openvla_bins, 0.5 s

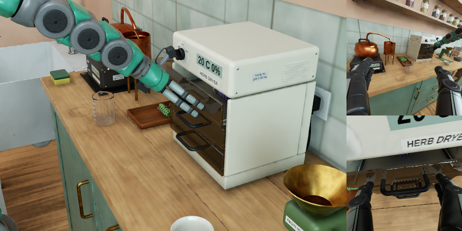R 29 -48 1089, 69 43 59, 40 46 -80, 126, tips 0 -75 146, 12 74 147, -12 74 146. L -609 -255 1380, 100 6 1, -1 36 -93, 126, tips 0 75 145, 12 -74 147, -12 -74 147. Camera 650, -1 -90 -44

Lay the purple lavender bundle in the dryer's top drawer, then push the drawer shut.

135 126 131 128 128 128 255 128 128 127 128 128 128 128 128 128 128 128 128 128 128 128 255 128 128 128 128 128 128 128 128 128
